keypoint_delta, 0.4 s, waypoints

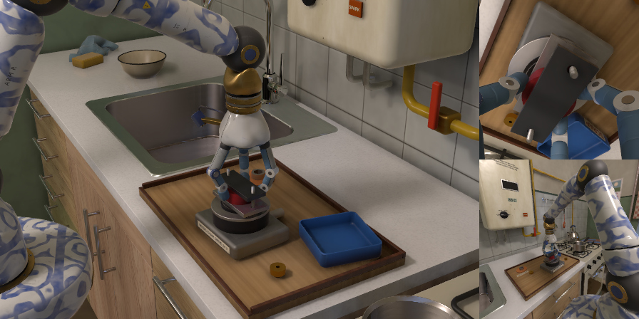R 0 549 1010, 0 100 0, 84 0 54, 44, tips 0 -42 146, 20 12 146, -20 13 146. Base. Camera 660, -1 44 90, 100 2 0

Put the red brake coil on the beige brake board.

R500450500513500508487500492t500523493i476485485m524482485 B500500500
